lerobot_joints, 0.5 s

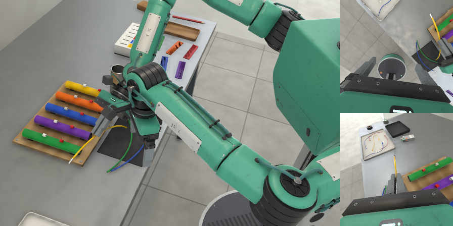R joints 111 38 -140 102 0 -13 -69, 709 -163 124, 65 50 -58, 60 -80 -1, 4. L joints 96 17 -85 81 94 -97 65, 634 24 250, 0 0 -100, 0 -100 0, 110. Torso joints 662. Camera 866 660 994, -31 -67 -68, -94 32 12
{"right_j1.pos": 110.8, "right_j2.pos": 37.8, "right_j3.pos": -140.2, "right_j4.pos": 101.7, "right_j5.pos": 0.0, "right_j6.pos": -12.5, "right_j7.pos": -68.7, "right_grip.pos": 3, "left_j1.pos": 95.5, "left_j2.pos": 16.9, "left_j3.pos": -85.1, "left_j4.pos": 81.2, "left_j5.pos": 94.2, "left_j6.pos": -97.2, "left_j7.pos": 64.8, "left_grip.pos": 100, "t1.pos": 661.5}

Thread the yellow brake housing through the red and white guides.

{"right_j1.pos": 113.6, "right_j2.pos": 50.8, "right_j3.pos": -141.7, "right_j4.pos": 115.2, "right_j5.pos": 7.6, "right_j6.pos": -23.9, "right_j7.pos": -79.6, "right_grip.pos": 0, "left_j1.pos": 95.5, "left_j2.pos": 16.9, "left_j3.pos": -85.1, "left_j4.pos": 81.3, "left_j5.pos": 94.3, "left_j6.pos": -97.3, "left_j7.pos": 64.8, "left_grip.pos": 100, "t1.pos": 661.2}
